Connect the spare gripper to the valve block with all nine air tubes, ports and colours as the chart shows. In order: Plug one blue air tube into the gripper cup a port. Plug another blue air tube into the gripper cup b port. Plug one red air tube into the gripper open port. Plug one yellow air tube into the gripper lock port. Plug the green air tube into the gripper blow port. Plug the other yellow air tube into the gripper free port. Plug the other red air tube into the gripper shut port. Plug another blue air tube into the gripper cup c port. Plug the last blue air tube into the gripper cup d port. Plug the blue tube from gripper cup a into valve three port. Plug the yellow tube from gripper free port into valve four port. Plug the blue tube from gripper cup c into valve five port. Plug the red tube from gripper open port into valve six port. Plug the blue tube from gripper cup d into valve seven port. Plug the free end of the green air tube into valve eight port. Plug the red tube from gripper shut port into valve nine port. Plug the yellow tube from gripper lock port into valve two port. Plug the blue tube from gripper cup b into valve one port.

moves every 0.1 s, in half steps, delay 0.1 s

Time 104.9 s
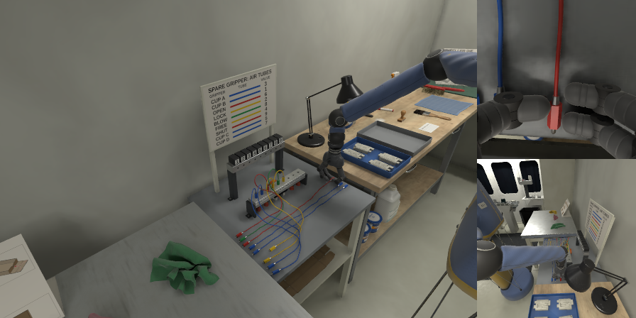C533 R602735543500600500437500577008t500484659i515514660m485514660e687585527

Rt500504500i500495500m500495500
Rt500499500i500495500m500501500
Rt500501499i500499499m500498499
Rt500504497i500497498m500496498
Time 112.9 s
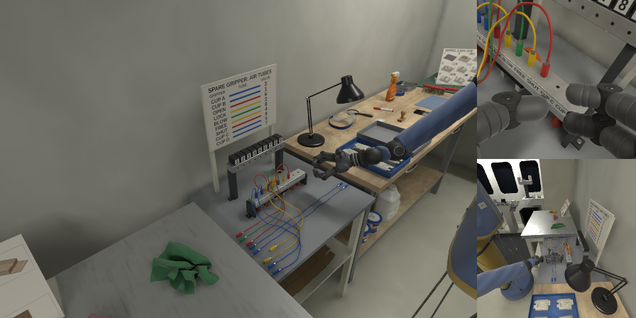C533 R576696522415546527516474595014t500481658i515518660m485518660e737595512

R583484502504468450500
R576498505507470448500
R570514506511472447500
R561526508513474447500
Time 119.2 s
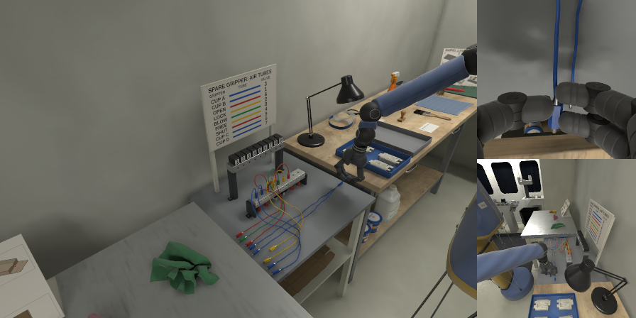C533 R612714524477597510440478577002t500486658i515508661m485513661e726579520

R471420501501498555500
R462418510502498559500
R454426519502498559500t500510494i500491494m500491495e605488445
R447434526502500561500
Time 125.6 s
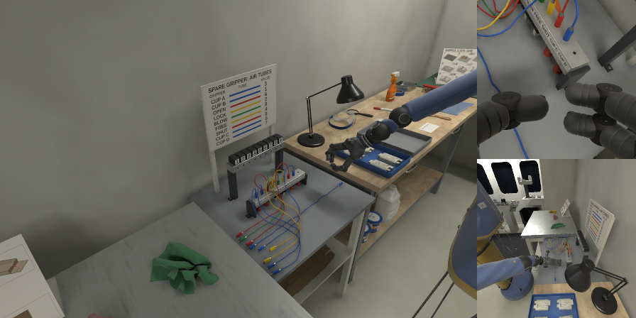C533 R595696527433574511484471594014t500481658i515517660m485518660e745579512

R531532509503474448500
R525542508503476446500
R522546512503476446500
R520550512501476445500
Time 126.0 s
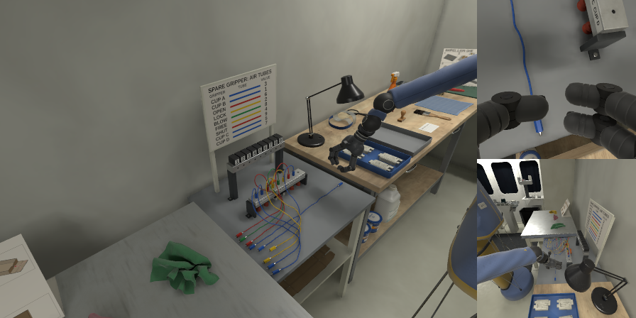C533 R603705529462592504458479588014t500481658i515517660m485518660e727577520

R521556510499478445500
R517562507499482455500e386508527
R513570504500486465500
R508562503499492480500
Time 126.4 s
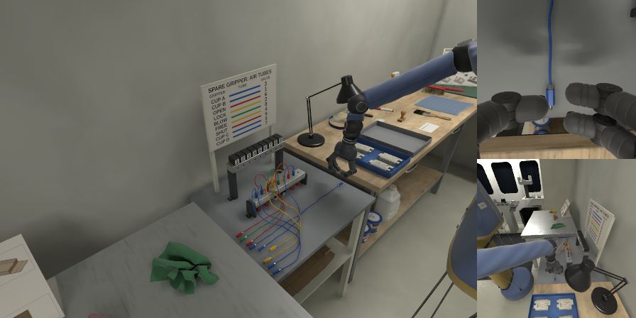C533 R608718532494600500440496580014t500481658i515517660m485518660e702578526

R502548498
R502526498
hold
hold
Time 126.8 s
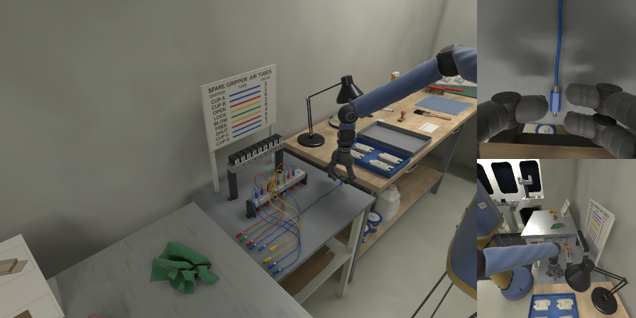C533 R609726532500600500438500579014t500481658i515517660m485518660e698582526

R497500495
hold
hold
R502518498500498500500
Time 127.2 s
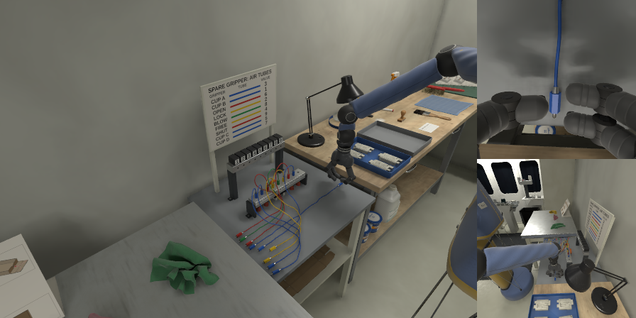C533 R608726532500600500438500579014t500481658i515517660m485518660e697582526

R502534500
R500534500
R500524498
R501520496
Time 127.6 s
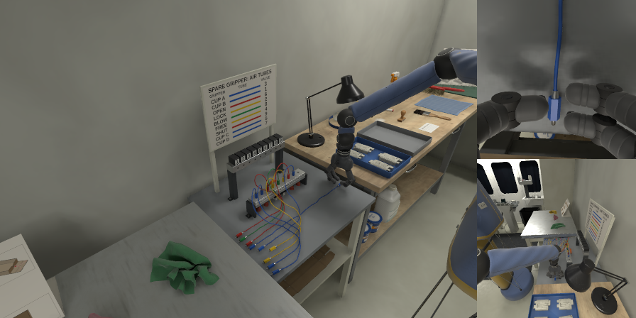C533 R609732533500600500438500578014t500481658i515517660m485518660e696586526

R501516496
Re512502498
hold
hold
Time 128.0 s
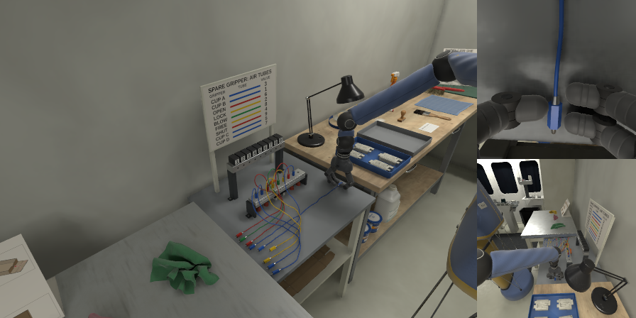C533 R609735532500600500438500578014t500481658i515517660m485518660e695586526

hold
R498500498t500504500i500496500m500496500
Rt500505500i500495500m500495500
Ri500495500m500495500
Rt500504500i500495500m500495500
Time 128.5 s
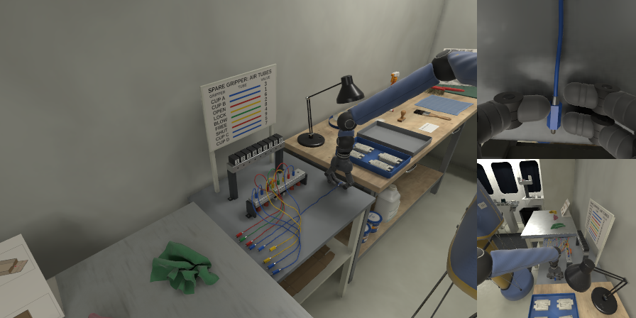C533 R609735533500600500438500578007t500485658i515514660m485515660e695586526

Rt500500501i500495500m500495500
Rt500498500i500495500m500501500
Ri500494500
Ri500494499
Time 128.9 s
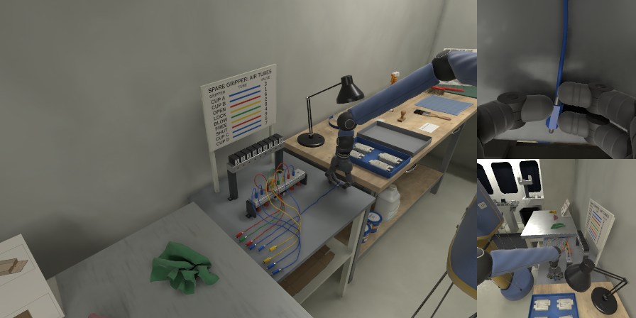C533 R609735533500600500438500578004t500484659i515509661m485513661e695586526

Rt500501500i500499499m500499500
Rt500504499i500499498m500497499
R499498496t500504498i500499498m500496498
R499490496t500504498
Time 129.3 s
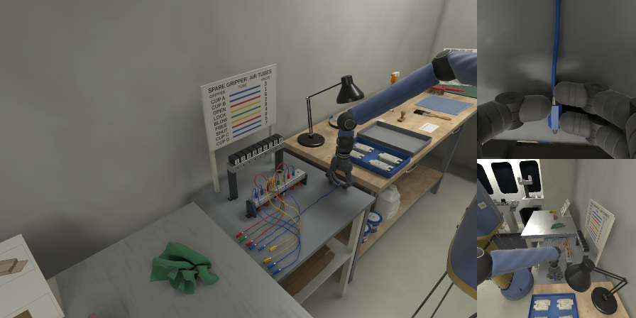C533 R609735533500600500438500578003t500485659i515507660m485513660e695586526

R499478496m500497499
R497464495i500497498m500497499
R495454493t500504498i500496498m500496499
R495450493m500496498
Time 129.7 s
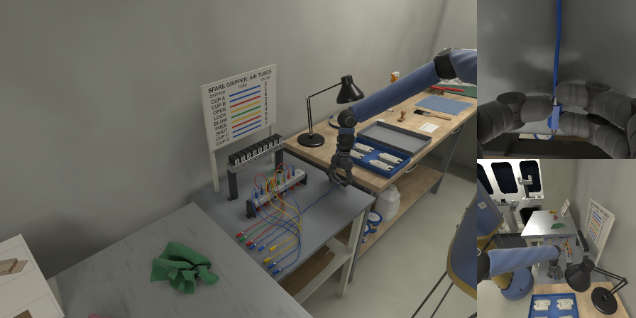C533 R609729532500600500438500578003t500485658i515508660m485513660e697583526

R493454493t500505498i500495498e522478500
R495472495500500498500t500506497i500495497m500495497
hold
Ri500494497
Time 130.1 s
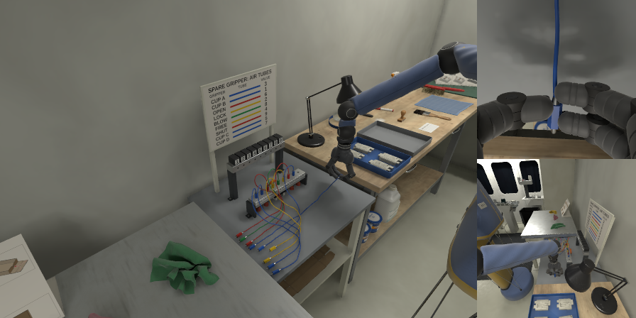C533 R608721532500600500437500578002t500485658i515507661m485512660e697579527

Rt500506497
R501494496t500508496i500493496m500493497
R502468498
R504434501t500509495i500492495m500492496
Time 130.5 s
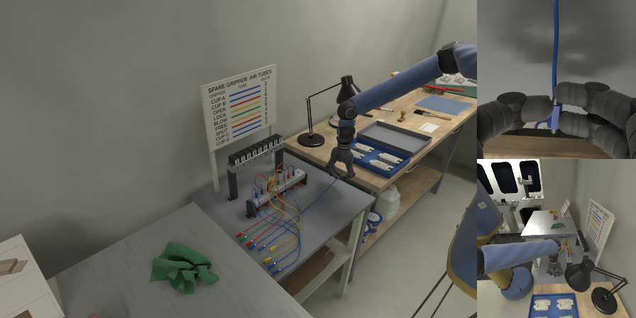C533 R608720532500600500437500578002t500486659i515507661m485512660e699578527

R508406503e554458495
R508388503t500510495m500491496e562450492
R503384505499500508500t500510494i500491494e577454487
R497392508501500518500e603464477
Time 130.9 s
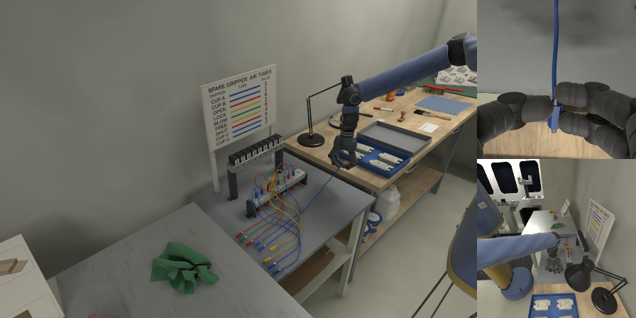C533 R610699533499600501437498578002t500486659i515507661m485512661e708567526

R487428508504500535500t500511493i500490494m500490494
R474464510506500550500
R468492507505500558500
R466498509506500560500t500512493i500489494m500489494
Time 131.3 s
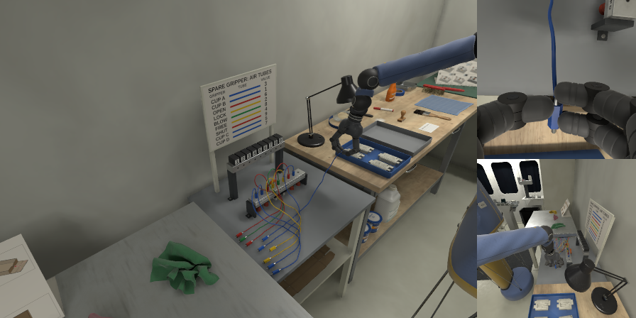C533 R605685535471596504441479578001t500486659i515507661m485512660e732568518

R466502509506504560500
R464504508506508562500t500513492i500489493m500488494
R462506508504516561500
R462510508500522559500
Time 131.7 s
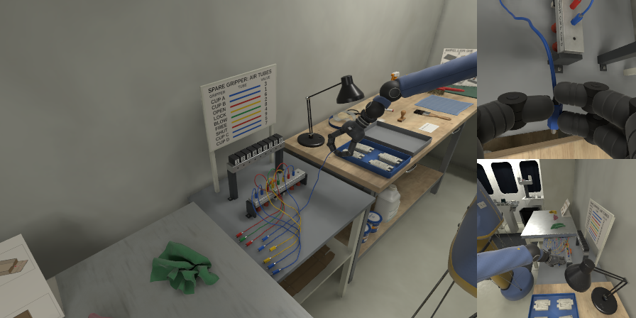C533 R596685538435575509458454578001t500486659i515507661m485512661e748575510

R460514508497526556500
R460518508491530553500e499548496
R462522508485532552500e479556505
R461522506482532550500
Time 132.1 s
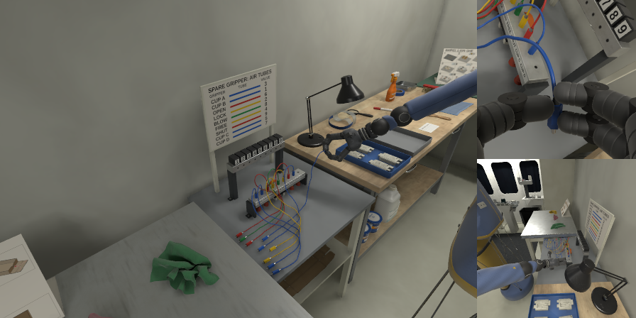C533 R586687540414547521494450586001t500486659i515507661m485512661e746585510

R461522506478532547500
R459524503474532546500
R457528501474528546500
R452532498474524546500
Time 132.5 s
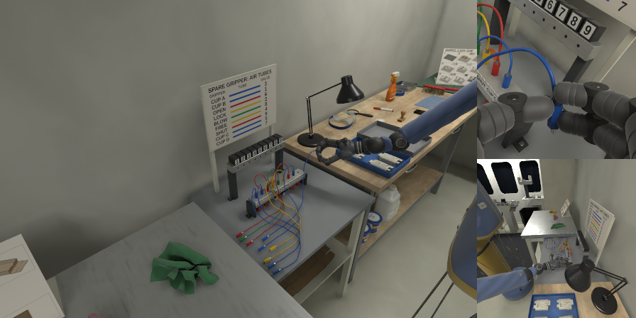C533 R577691542409523535528471592001t500486659i515507661m485512661e735602512

R444536493476520545500e426606492
R439540488481516539500e421602489
R441540480490510525500
R445538475496506512500
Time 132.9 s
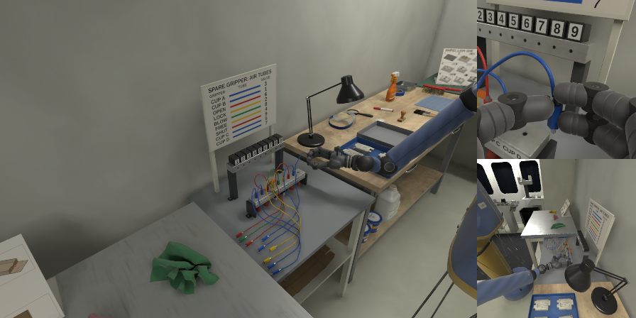C533 R565697542410503543543497590001t500486659i515506661m485512661e719621510

R455530476
R467522480
R484512489
R495506493
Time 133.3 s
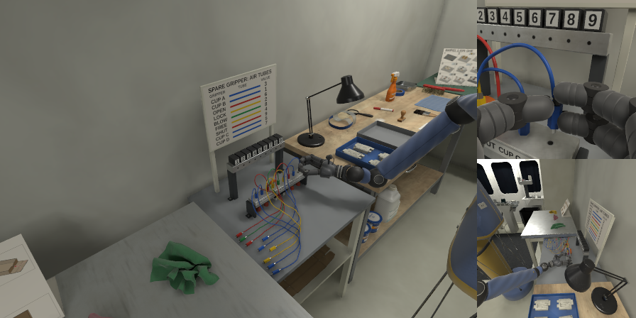C533 R557703538410501545545499590001t500486659i515506661m485512661e711629509

hold
hold
R500502500500500498500
R502506500501500496500
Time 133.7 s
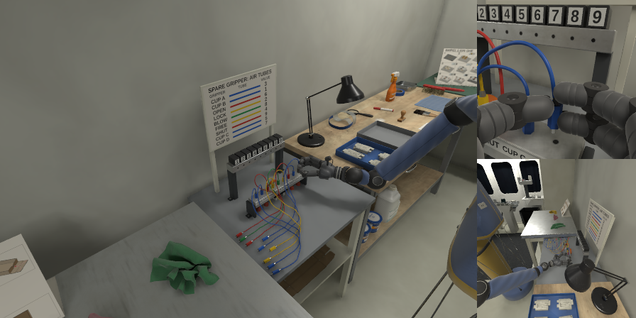C533 R557703538411502545545499589001t500486659i515507661m485512661e711629509

R502508500
R502508500
R500508498e504496501
R499506496
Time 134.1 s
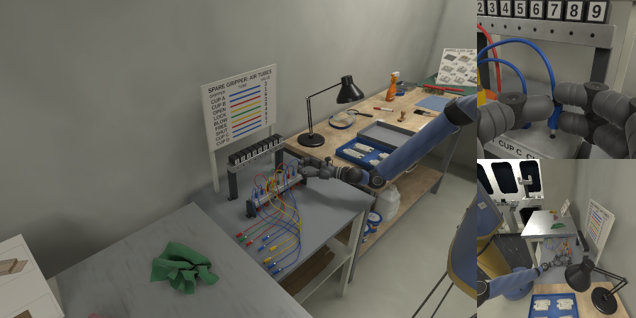C533 R557705539411503545545498590001t500486659i515507661m485512661e711628509

R498506498
R500510498
R500510498
R501512496
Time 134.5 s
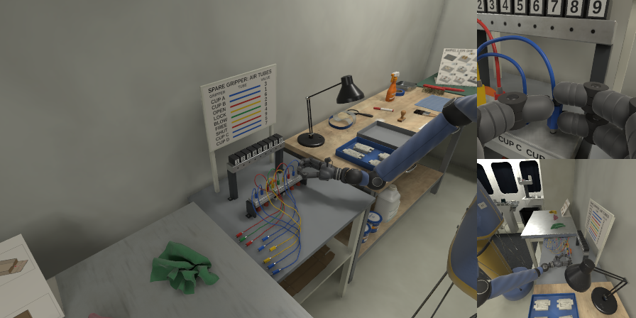C533 R557706539411502545545498589001t500486659i515506661m485512661e710629509

R499514496
R499516496
R501518496
R501520496
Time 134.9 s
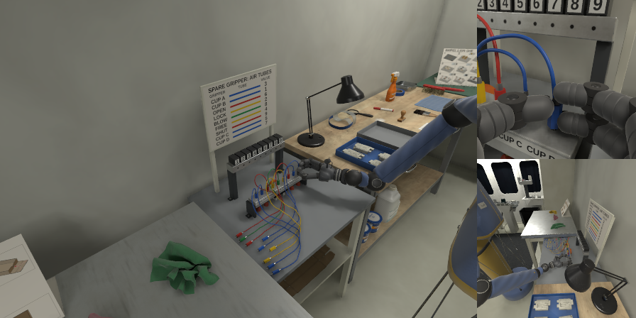C533 R557708539411502545545498589001t500486659i515506660m485512661e709630508

hold
hold
R499506494t500514491i500489493m500488493
R497502493t500510494i500494495m500492495
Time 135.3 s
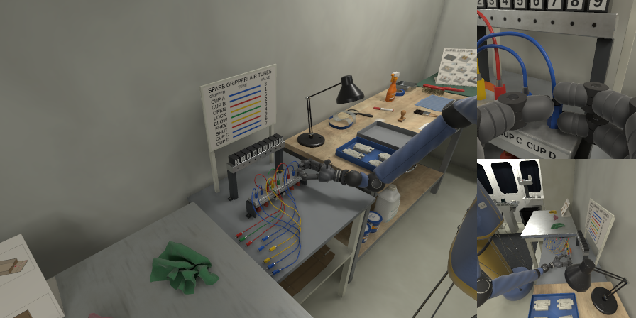C533 R557708539411502545545498589001t500486659i515506661m485512661e709631508

R497500493t500501497i500504498m500500497
R501500492t500496500i500510499m500505499
R515498484t500494500i500510499m500505499
R532492477502500498500i500509501m500505500e535484500
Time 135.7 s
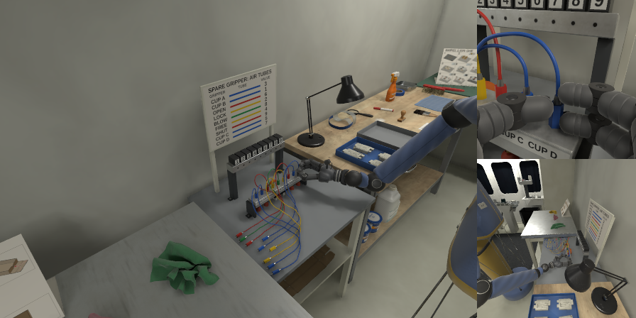C533 R558708538411503545545498589010t500483658i515514659m485516660e711631508

R543478475512496490500i500504500m500502500
R544464477523494482500i500501500
R538454478533490473500t500501500
R528448480540486468500t500501500e562418515
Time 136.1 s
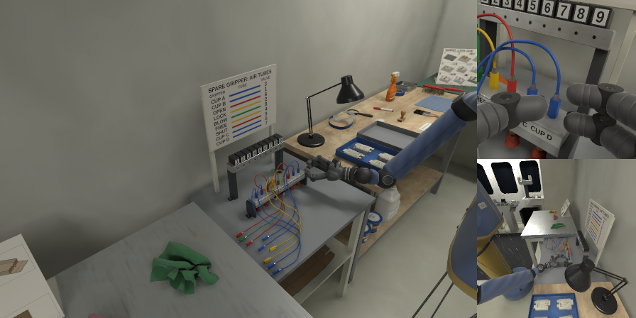C533 R567702533410508542540479589015t500480659i515518660m485518660e721621510

R523444484542482467500e559412514
R523442484544480467500e563412509
R525442482546478469500e567418501
R525442482545478471500e568422495
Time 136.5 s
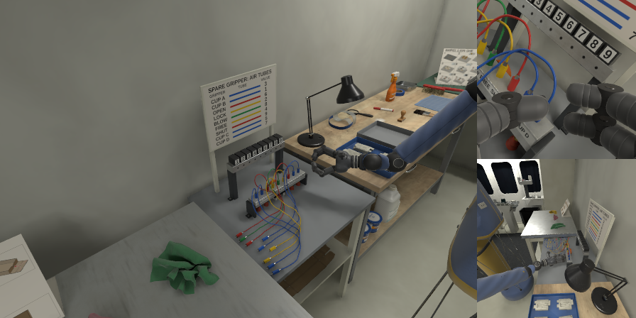C533 R573690529408517534519442580015t500481658i515518660m485518660e731603513

R523444482543476471500e566424491
R521444481545474473500e567428487
R518446479545474473500e564436482
R514450474545474473500e562440480
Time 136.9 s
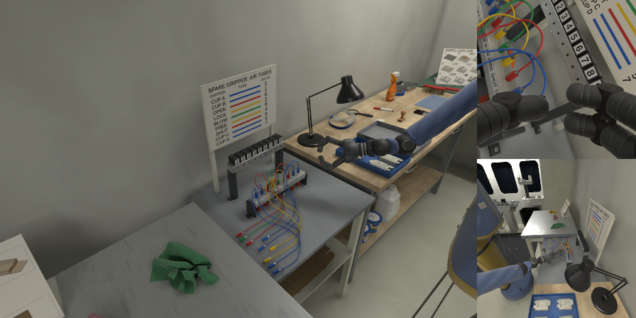C533 R578678525407526526493418556014t500481658i515518660m485518660e742589511

R509454469545472475500e552450480
R504458464545472475500e546456481
R497464455545472475500
R491470448543472475500
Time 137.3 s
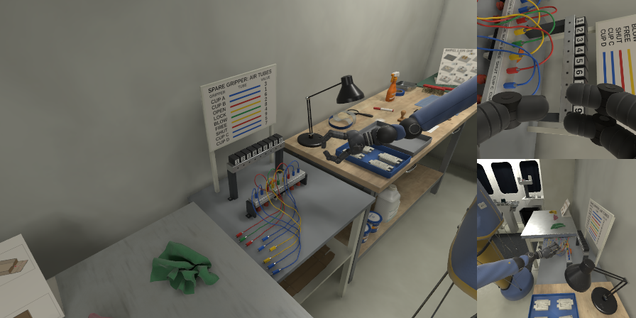C533 R580669517408535518468407521014t500481658i515518660m485518660e749581509

R480480440543472475500
R469488430543472473500
R455500415541474470500e473490518
R445508406542476468500e442492531
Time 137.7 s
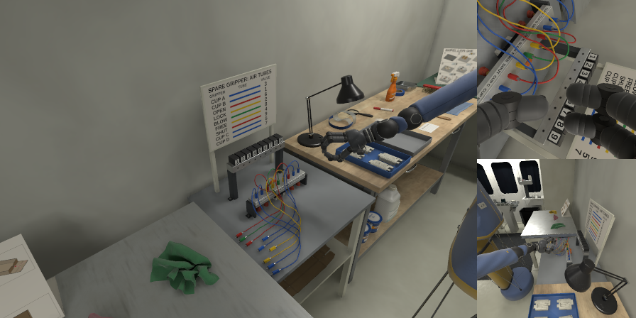C533 R574666502413548514450415483014t500481658i515518660m485518660e743579513

R438514398542476467500
R436518396540474466500
R441518403534476469500e410518529
R448516412529478472500e414524520
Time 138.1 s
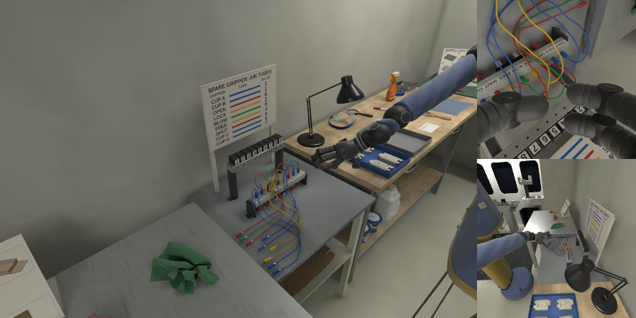C533 R562670481423562515440438450014t500481658i515518660m485518660e716581523

R453514417527478474500
R456512426522480475500
R459512432520482477500
R460510435520482477500e391468510
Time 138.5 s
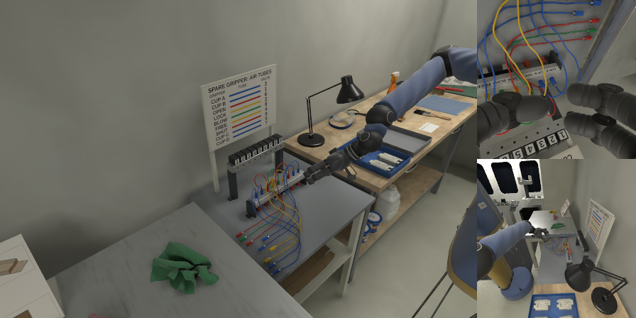C533 R553673465432571516441459430014t500481658i515518660m485518660e685581527

R462510435518482477500e386462505
R462510437518482479500e387460495
R466512437518482479500e390462490
R466510437516482478500e392460480
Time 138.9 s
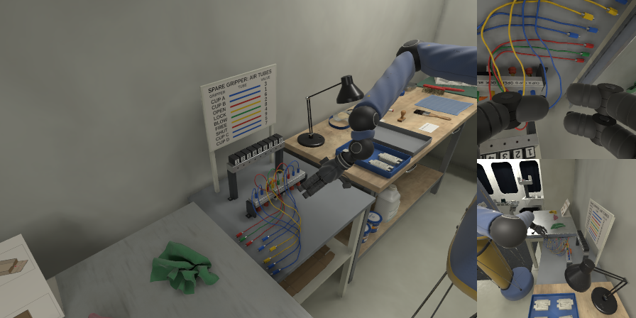C533 R545675452440578518448478417014t500481658i515518660m485518660e649573525

R464512437516480476500
R462512435516480476500
R463514433516480476500
R461518431516476474500e403470451
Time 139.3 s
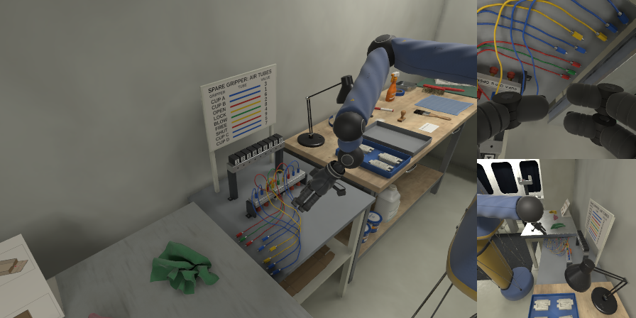C533 R538678439449584519460496408014t500481658i515518660m485518660e617566514

R457522428517472472500
R452530425517470470500
R450546425517466468500
R449562431518460465500e420516436
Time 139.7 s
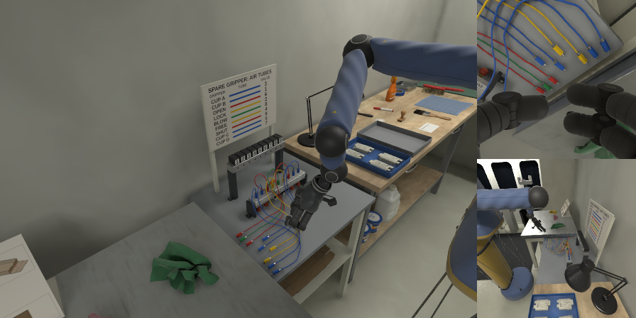C533 R528685423464591520484515402014t500481658i515518660m485518660e590564496

R451578443516458464500e433524440
R453592454514458466500
R458606460512456465500
R463606469509462469500
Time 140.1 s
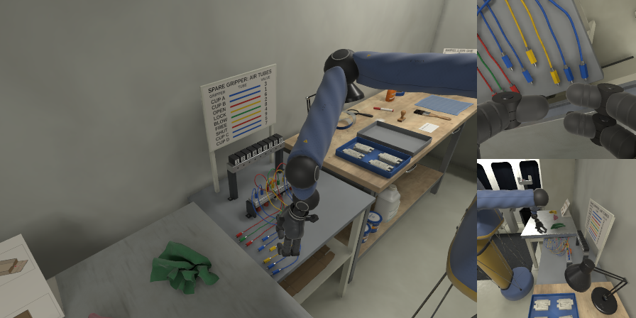C533 R518705413483596522522525406014t500481658i515518660m485518660e571574477

R473602477506472479500
R484586487502484488500e498544489
R495566495501494496500
R500540498
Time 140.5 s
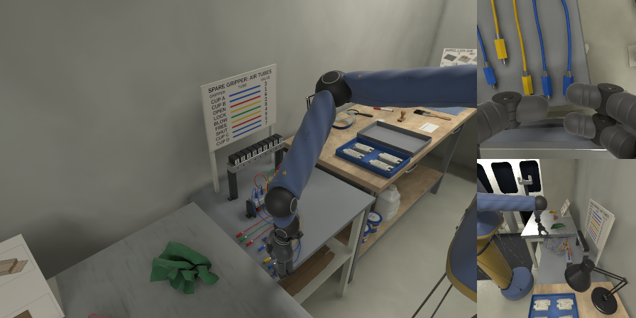C533 R514724410491597522538524411014t500481658i515518660m485518660e565585468

R500518498
R500506498
hold
hold
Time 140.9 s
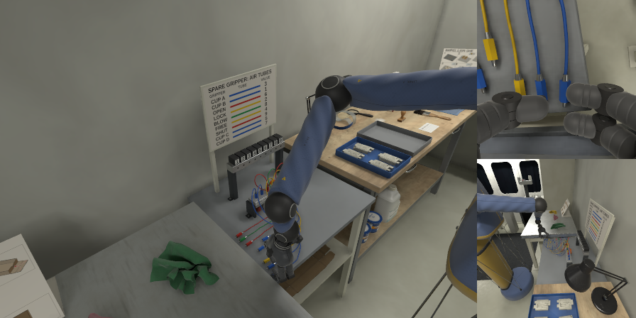C533 R514726410490597522538524411014t500481658i515518660m485518660e566587467

R498500498
R500502498500498500500
R508518499500496500500
R514534500500494500500
R514538500500494500500
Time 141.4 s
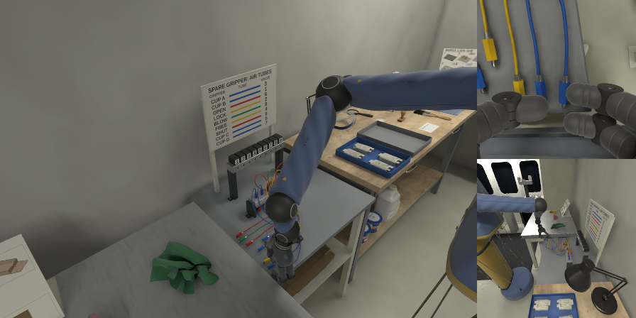C533 R516728410490597522540524411014t500481658i515518660m485518660e567589468

R508532499
R504526499
R501520496
R498512498
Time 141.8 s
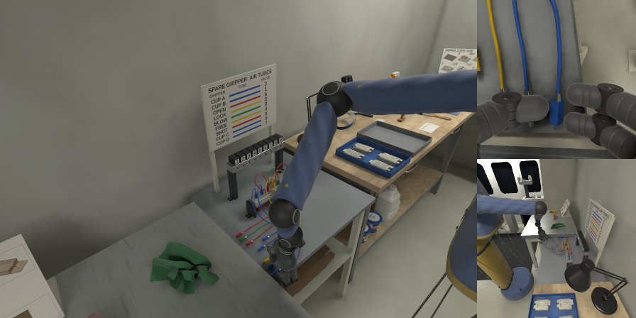C533 R517735411490597522541524412014t500481658i515518660m485518660e568593468

Ri500500501
hold
Rm500501501
Rt500503500i500498501m500498501
Rt500505500i500496501m500496501
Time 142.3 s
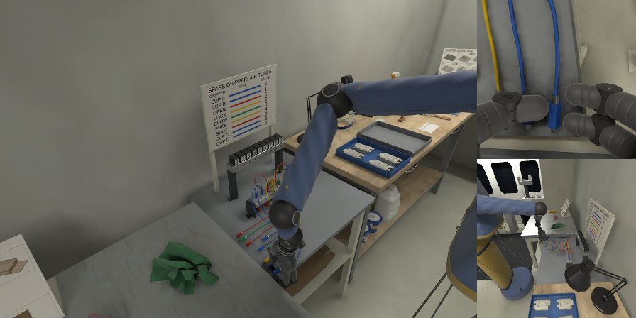C533 R517735411490597521541524412013t500481659i515517659m485517659e568593468

Ri500496501
Rt500504500i500496501m500496501
Rt500498500i500496501m500501501
Rt500498500i500495500
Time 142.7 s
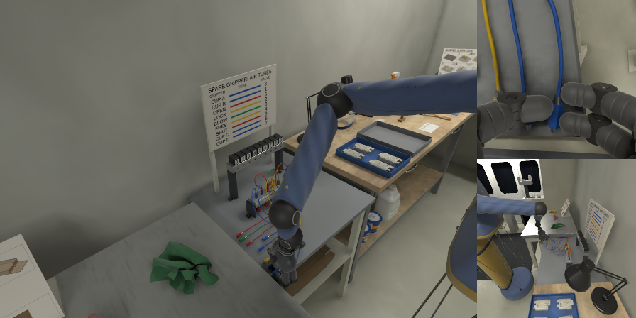C533 R517735411490597521541524412005t500486659i515512660m485513660e568593468

Ri500495500
Ri500495500m500501500
Ri500495500
Rt500502499i500499499
